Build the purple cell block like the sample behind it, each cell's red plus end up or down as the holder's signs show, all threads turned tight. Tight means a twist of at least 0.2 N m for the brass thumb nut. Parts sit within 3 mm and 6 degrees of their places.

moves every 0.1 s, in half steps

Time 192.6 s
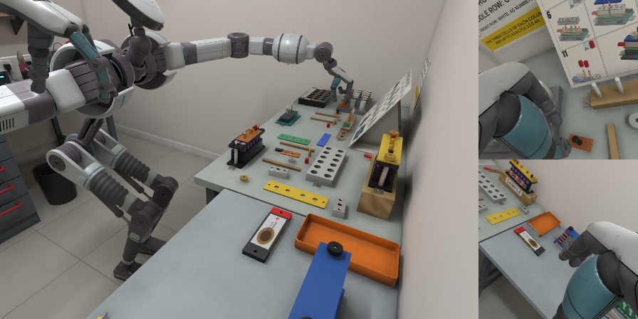C529 R425530376500600500598500481119t521486652i530630654m506630655e324560364 L633603606499600500400499509009t522463654i523420655m508446592e498543645

L500542500e499510502
L498526499e499506502
Le499504502
hold
hold
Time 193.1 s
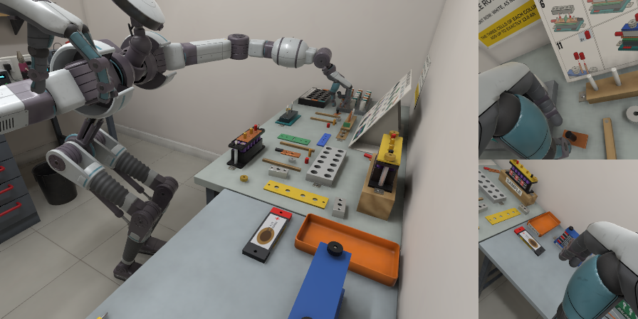C529 R425530376500600500598500481119t521486652i530630654m506630655e324560364 L633608606500600500400500509009t522463654i523420655m508446592e498545645

hold
L501508498
L503518497
L503526497
L504528498
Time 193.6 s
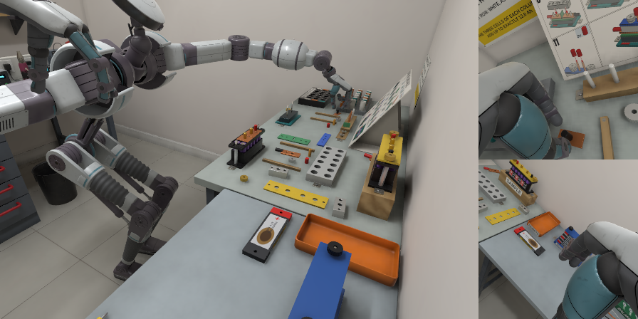C529 R425530376500600500598500481119t521486652i530630654m506630655e324560364 L633612605500600500400500509009t522463654i523420655m508446592e499546644

L503526500
L500520500t500497500i500501500
L500510500t500494500i501505500
hold
Lt499494500i500505500
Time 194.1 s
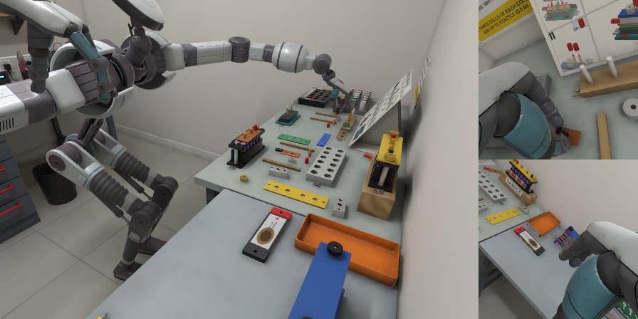C529 R425530376500600500598500481119t521486652i530630654m506630655e324560364 L633615605500600500400500509002t522458654i524425655m508446592e499548644

Lt500495500i500505500
Lt500495500i500505500
Lt500497499i500503499
Lt501492497i501507497m500500498
Lt501487495i502512495m500501496
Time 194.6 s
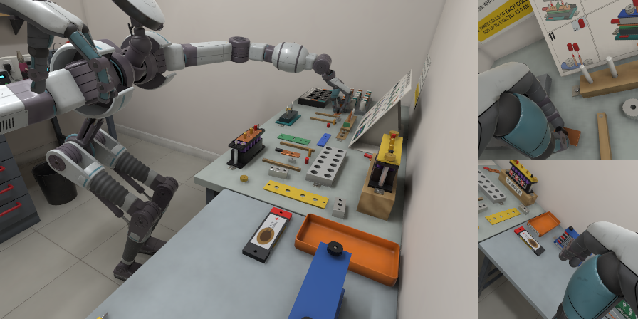C529 R425530376500600500598500481119t521486652i530630654m506630655e324560364 L633615605500600500400500509000t521454653i524427655m508446591e499548644

Lt501486495i502513495
L498498499i502513496m500500496
L498486499t502487496m500500496
L500470500m500500496
L500444500m500500496e497472500
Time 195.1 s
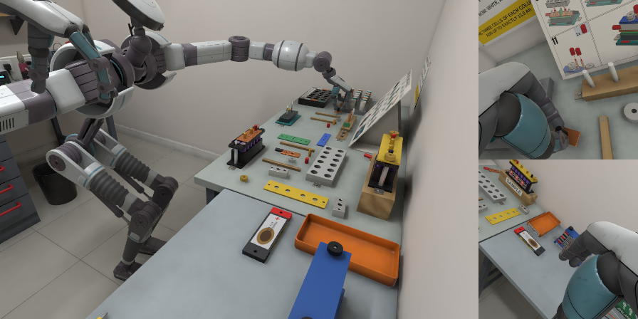C529 R425530376500600500598500481119t521486652i530630654m506630655e324560364 L633611605500600500400500509000t521454653i524427655m508446585e499547644

L497422497
L487404487m500500496
L475406474500502500500
Re498500499 L456424453502512501500m500499497e481466520
L439452436502520501500e477472525
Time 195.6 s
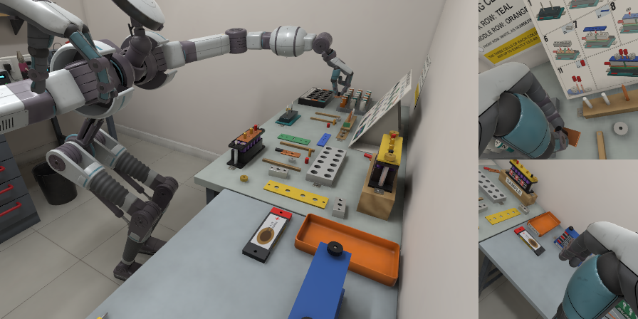C529 R425531376500600500598500481119t521486652i530630654m506630655e324559364 L626589597500600501401500514000t521454653i524427655m509446580e496538647

Re503504497 L428476427502524501500
L426490423500524503500m500499499
L423502421502524504500
L423506418502524504500
L423504418500522503500e487498513
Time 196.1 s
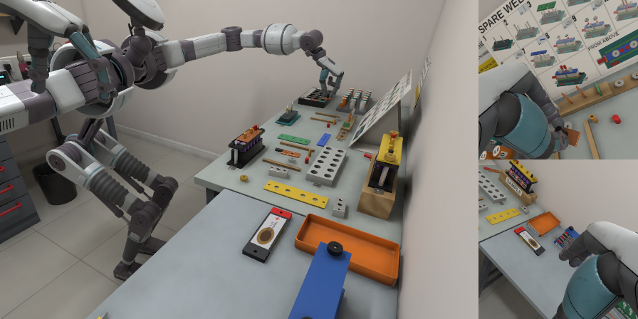C529 R425530376500600500598500481119t521486652i530630654m506630655e324560364 L606587577500600503406499535000t521454653i524427655m509444579e490536653

L423502418500522503500e490494509
L423500418500524503500e497498503
L423502418499524504500e501500498
L424504419499522504500e504498495
L424504419500522503500e506496492
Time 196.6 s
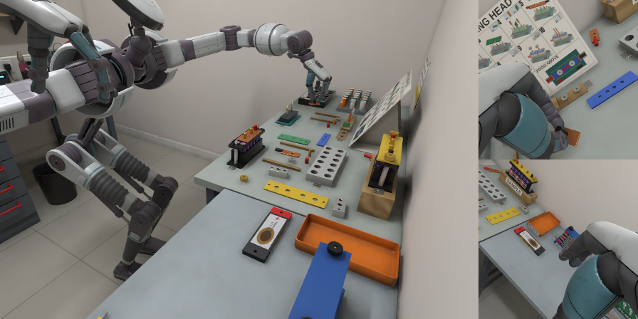C529 R425530376500600500598500481119t521486652i530630654m506630655e324560364 L585587555499600504416497554000t521454653i524427655m509444579e489535654

L423500418500522503500e508494491
L423500418500522503500e511494486
L423502418500522503500e514494483
L424502419502524504500e518492478
L424500419502524504500e519492477
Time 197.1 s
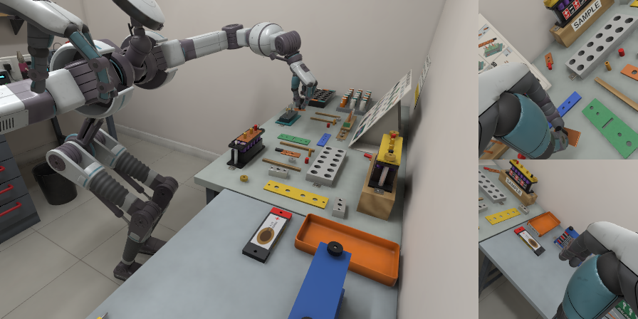C529 R425530376500600500598500481119t521486652i530630654m506630655e324560364 L565587533499600506429495570000t521454653i524427655m509444579e492533650

L423502418500522503500e523488469
L423502421500522503500e523490469
L424500419500522503500e526486462
L423502421500522503500
L424500419500522503500
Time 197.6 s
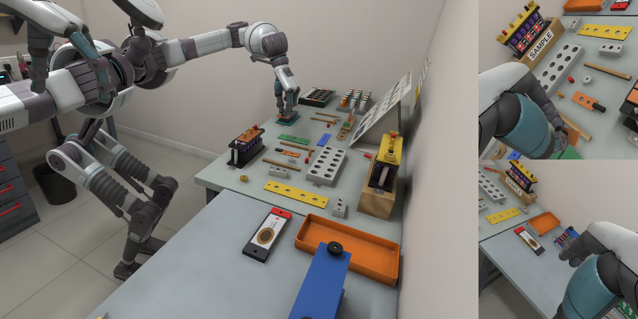C529 R425530376500600500598500481119t521486652i530630654m506630655e324560364 L543587511499600507445493583000t521454653i524427655m509444579e499530641

L424500419500522503500e532492449
L424500419502522501500e532486446
L423500421502522501500t503487496e531484440
L423500421500522503500e531488437
L424500419500522503500e532488430
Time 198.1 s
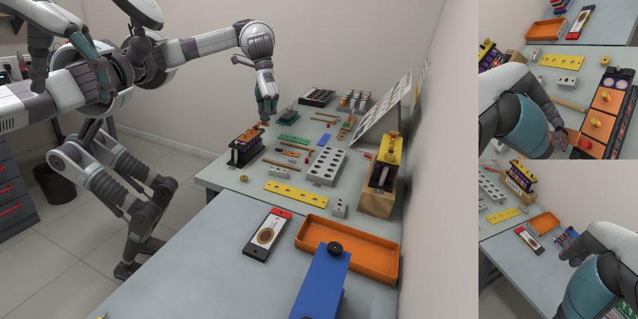C529 R425530376500600500598500481119t521486652i530630654m506630655e324560364 L523587489499600509463491593000t521454653i524427655m509444579e508526626

L426500420500522503500e530486426
L426500420500522503500
L428504424502520501500
L440510437500516500500
L456520456499512502500e514502455
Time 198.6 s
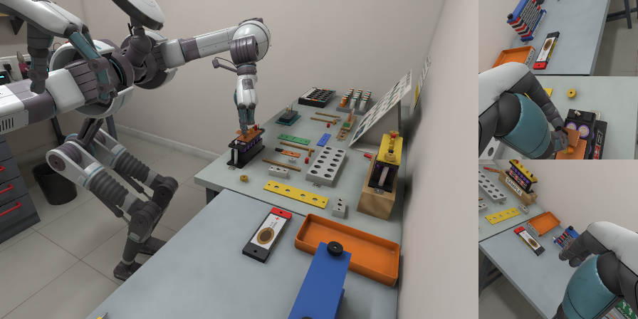C529 R425530375500600500598500481119t521486652i530630654m506630655e324560364 L504589470500599510480490598000t521454653i524427655m509444579e515524605

L477526478499508502500
L492526494
L500518500
hold
hold
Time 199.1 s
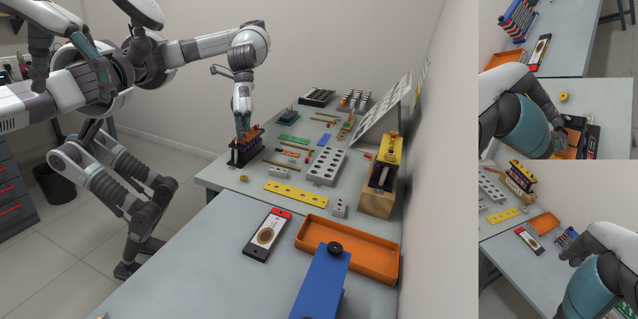C529 R425530376500600500598500481119t521486652i530630654m506630655e325560364 L503593468500600510483490598000t521454653i524427655m509444579e517526602

hold
L500500500497498500500
L502502501496494502500
L500502503494492501500
L502502501496494499500
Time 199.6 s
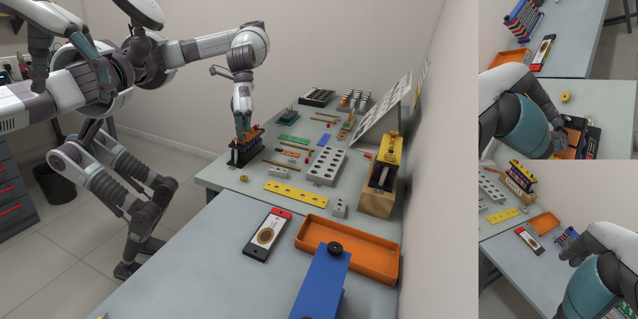C529 R425530376500600500598500481119t521486652i530630654m506630655e324560364 L503594468499600507479493598000t521454653i524427655m509444579e516527603

L502504501497496500500
L501504498
L503502497
L501500496
L501502498497500500500
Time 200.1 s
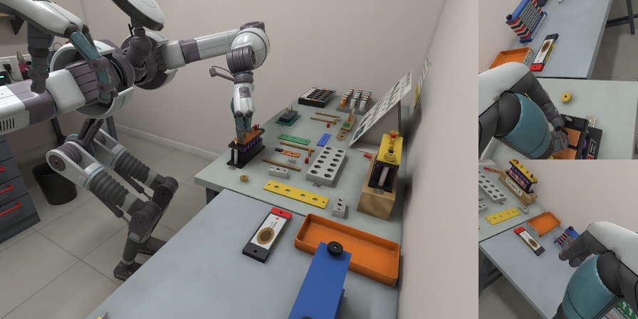C529 R425530376500600500598500481119t521486652i530630654m506630655e324560364 L503594468499600506478494597000t521454653i524427655m509444579e516528603

L502502501491500498500
L501502506488500498500
L498502506487500500500
L499502504489500501500
L500504503
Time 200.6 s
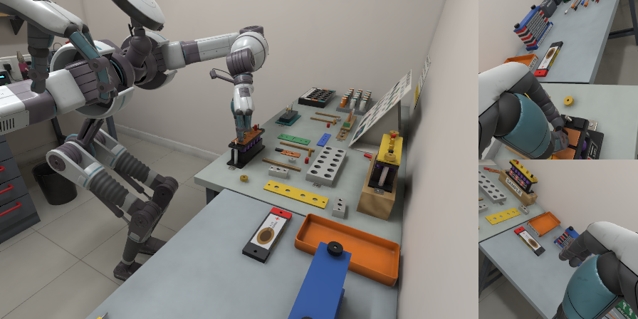C529 R425530376500600500598500481119t521486652i530630654m506630655e324560364 L503595468499600496478503597000t521454653i524427655m509444579e516532609

hold
hold
hold
Lt502493498i501507498
Lt499500500i500501500
Lt500501500i500499500
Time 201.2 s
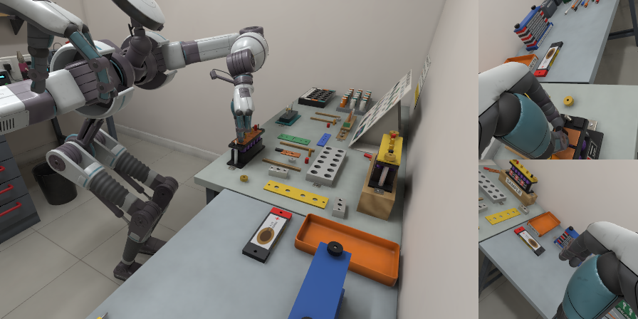C529 R425530376500600500598500481119t521486652i530630654m506630655e324560364 L503595469499600496478504597000t521455653i524427655m509444579e515533610

hold
Lt501500500i500499500
Lt501501500i500499500
Lt500505500i499495500m500500501
Lt500507500m500499504
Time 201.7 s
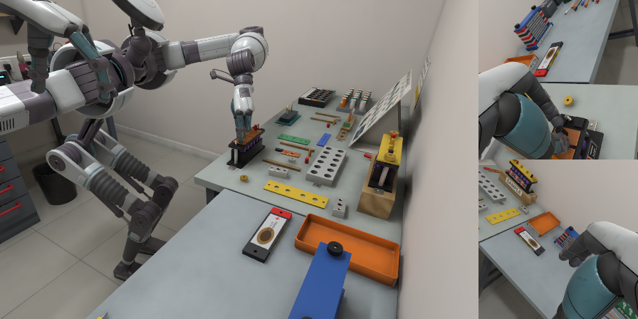C529 R425530376500600500598500481119t521486652i530630654m506630655e324560364 L503595469499600496478504597003t521457653i524424655m509444579e515533610

Lt500505500m500500506
Li500500499m500501510
L500496500i500501500
L500488500m500499504e497486500
L500476500m500500503
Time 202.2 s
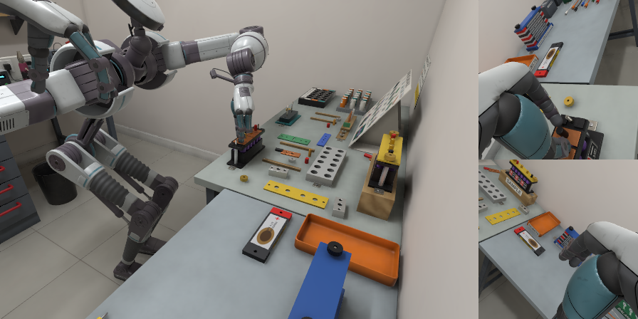C529 R425530376500600500598500481119t521486652i530630654m506630655e324560364 L503594469499600496478503597009t521462653i523421655m509445590e515532610

L499462502
L499462502
L500470500m500500501
L501484498
L501492498m500500501
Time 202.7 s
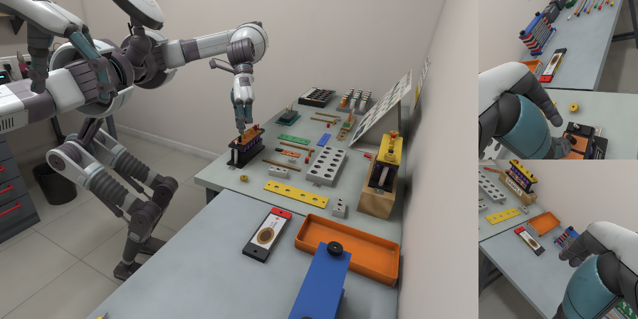C529 R425530376500600500598500481119t521486652i530630654m506630655e324560364 L503586469499600496478504597009t521462653i523421655m509445592e514528610

hold
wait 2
Lt500502500i500498500
Lt500512502i499485502
Lt500530503i498468502
Lt500541500i499461499
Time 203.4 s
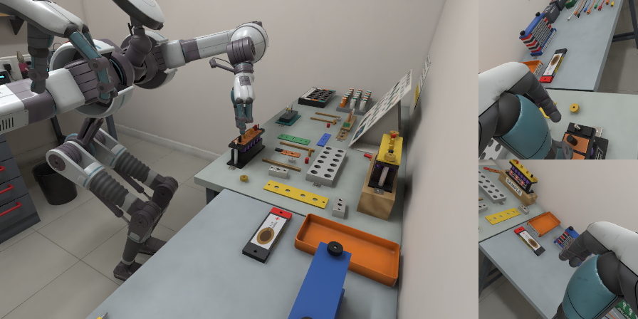C529 R425530376500600500598500481119t521486652i530630654m506630655e324560364 L503586468499600496478504597031t521476656i522405657m509445593e514528610

Lt501534497i500466495
Lt500523496
hold
hold
hold
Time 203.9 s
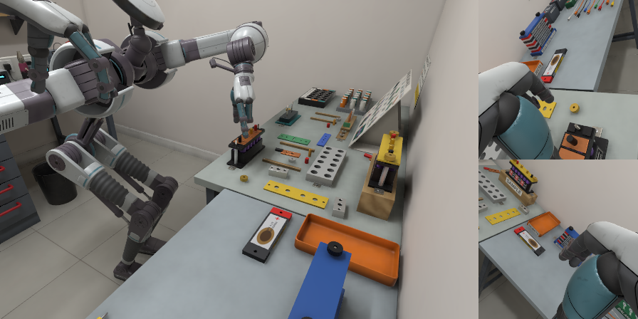C529 R425530376500600500598500481119t521486652i530630654m506630655e324560364 L503586468499600496478504597085t521513652i522371652m509445593e514528610

L506500492500504500500t500492501i499510502
L518500481500508500500t500489501i499514502
L532500464501516498500t500487501i500515501e510506466
L545500449501524498500t500489500i500512500e517510452
L556500435501528498500t500489500i500510500e521518434
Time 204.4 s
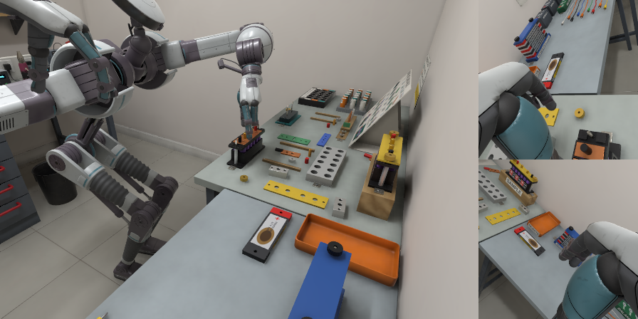C529 R425530376500600500598500481119t521486652i530630654m506630655e324560364 L509586462499600497489503599061t521499653i522389654m509445593e517529603

L562500429501530498500t500490500i500510496
L564502429501532498500t500490496i501510490
L564500429501532498500t501489489i501506492
L563500430501532498500t502490484i501504492e514532405
L562500429501530498500t502494490e509528398
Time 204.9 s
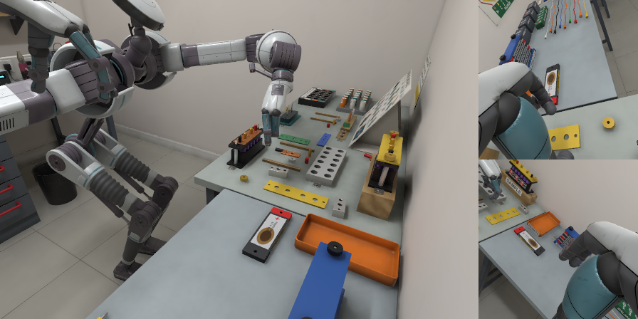C529 R425530376500600500598500481119t521486652i530630654m506630655e324560364 L527586442499600499519501598036t523480643i523403644m509445593e522539580

L560502430501530498500t501496499i502506493m500500499e503528399
L559504435500532497500t500500498i501502496m500501500e499524395
L549510447501530496500i500500498
L536514460501526496500t500501498m500500501
L528526469501516498500t500500499
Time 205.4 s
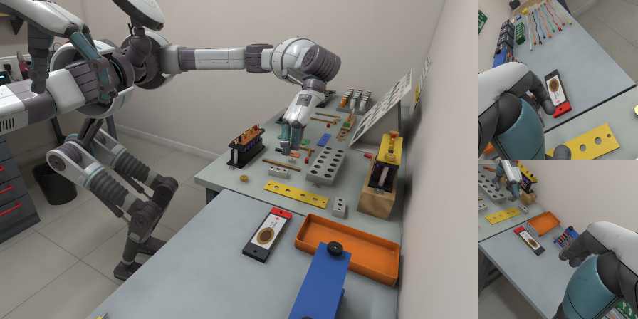C529 R425530376500600500598500481119t521486652i530630654m506630655e324560364 L540588427500600500545500589032t524478637i524406638m509446593e521546554

L525536474501508498500
L519548480
L513554487e497524487
L507556495e500524497
L501556498e499530504
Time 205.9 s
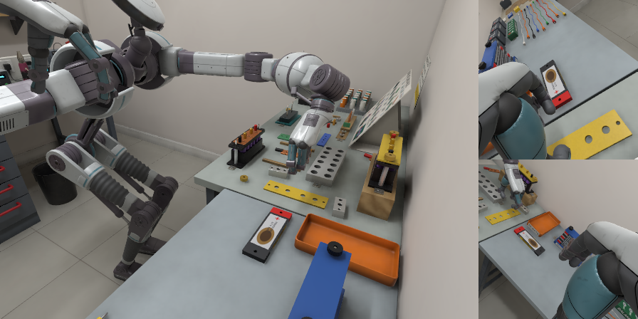C529 R425530376500600500598500481119t521486652i530630654m506630655e324560364 L545601422500600501549500587032t524478637i524406638m509446593e520552546

L500558500e500530503
L500556500e499528504
L500546500e499522504
L500532500
L500516500
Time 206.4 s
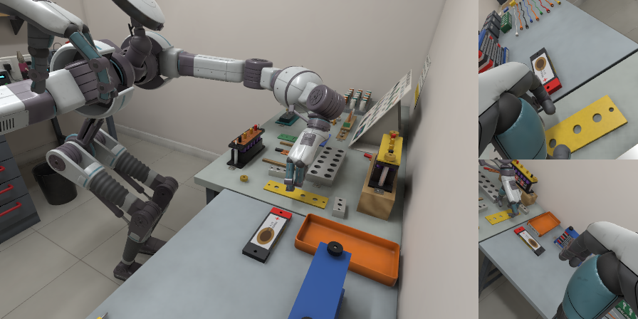C529 R425530376500600500598500481119t521486652i530630654m506630655e324560364 L545614422500600500548500587032t524478637i524406638m509446593e520559546

hold
hold
hold
L500508500
L499516502
L497522500499498502500
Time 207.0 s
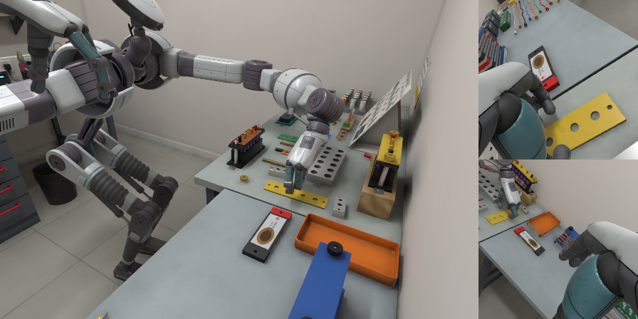C529 R425530376500600500598500481119t521486652i530630654m506630655e324560364 L544616422500600500548500587032t524478637i524406638m509446593e520561546

L497522500
L499518502
L500514500
L500514500
L500512500t501499497i501501497
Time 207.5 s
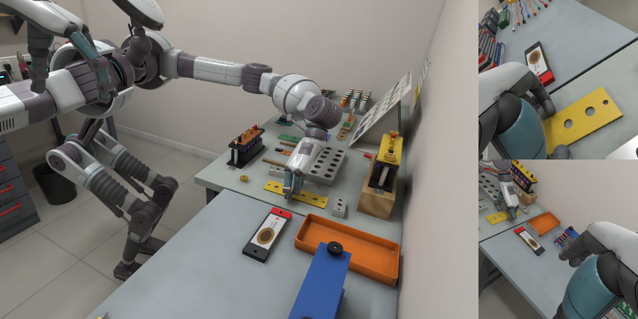C529 R425530376500600500598500481119t521486652i530630654m506630655e324560364 L544621422500600500548500588032t524478637i524406638m509446593e520564547

L500506500t500495497i501504497
Li501505497
Li500504499
L500500500t500500501i500501500m500500499
Lt500497500i500503499m500500497
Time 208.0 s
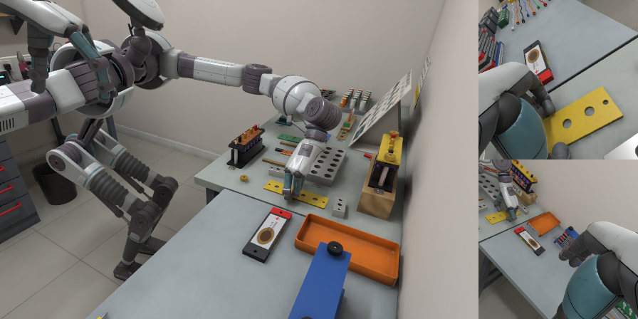C529 R425530376500600500598500481119t521486652i530630654m506630655e324560364 L544621422500600500548500588028t524476635i524408636m509446593e520564547

Lt501494500i501506499m500501496
Lt501494499i501506498m500500496
Lm500500496
L500498500m500500496
L500492500m500500496
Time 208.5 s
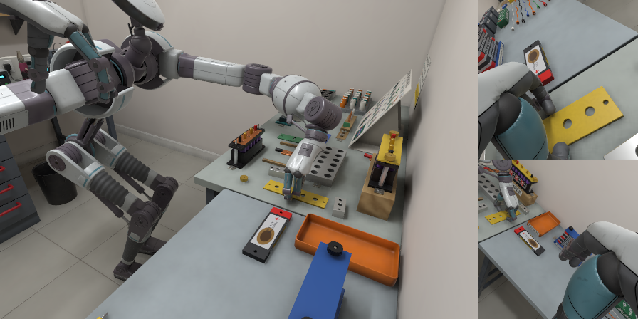C529 R425530376500600500598500481119t521486652i530630654m506630655e324560364 L544621422500600500548500588028t524475635i525409636m509446586e520564547

L500480500t500493497i501507498m500500496
L500464500e502476501
L500440500m500500496e503462500
L499420502e503454503
L492408509e504450514
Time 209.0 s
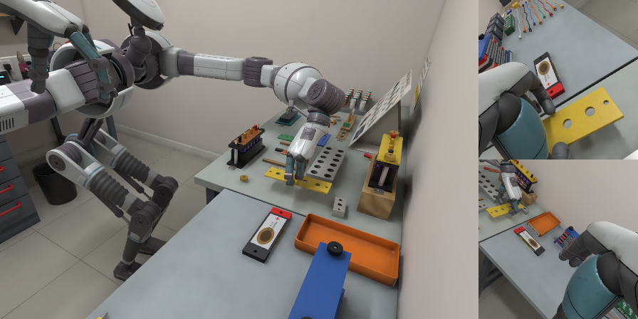C529 R425530376500600500598500481119t521486652i530630654m506630655e324560364 L544607422500600500548500588028t524476634i525408636m509446580e520557547

L486404523500498500500m500499498e507450529
L479422535500488500500e508456556
L476450542500472500500e510460576
L473472548499458502500e509462593
L471484551499448502500e504454599
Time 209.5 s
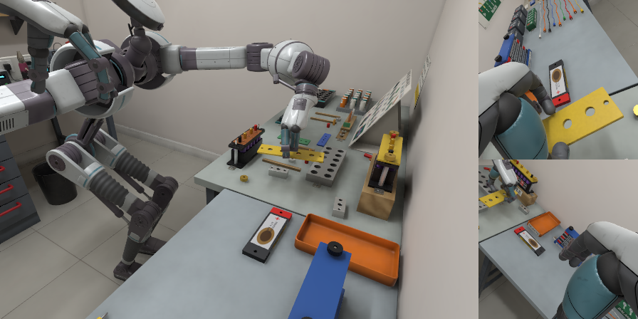C529 R425530376500600500598500481119t521486652i530630654m506630655e324560364 L538591433500600500525500597029t524476634i525408636m509445579e523545564

L466492557499444502500e497444601
L459496565499444502500e489436600
L456498572499444502500
L456498575502444501500
L457498574502444501500
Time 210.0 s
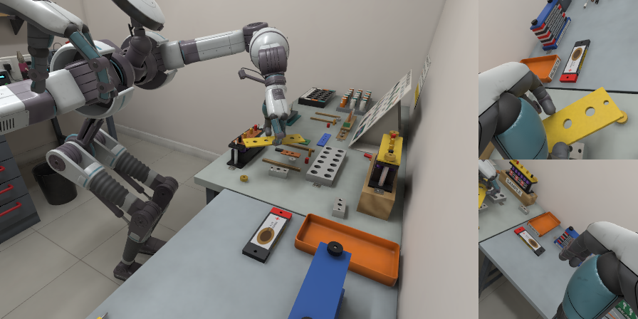C529 R425530376500600500598500481119t521486652i530630654m506630655e324560364 L527590451500600500473500596029t524476634i525408636m509445579e519528589

L456500572499444502500
L456500572499444502500
L456500572502444501500e480460540
L457500571502442501500
L458500569502444501500
